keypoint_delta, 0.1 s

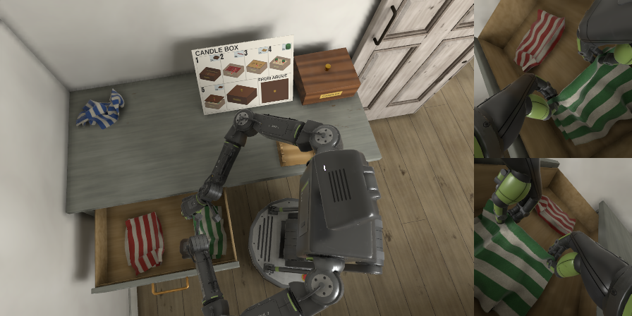R -211 1318 256, -3 100 -1, -94 -3 -34, 0, tips 17 44 122, 25 59 125, 7 57 124, -10 43 56, -22 42 51. L -186 1318 120, 34 94 0, 94 -34 0, 0, tips 15 -42 123, 23 -58 124, 6 -57 124, -10 -43 56, -22 -42 51. Base. Camera 2052, -2 93 36, 100 2 0

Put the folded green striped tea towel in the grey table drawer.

R481513497498500499498500499t501521490i497487495m499490495r500500500l501499500 L481512496494503501503500501t503478490i498511496m500510495r500500500l501501500 B500500500
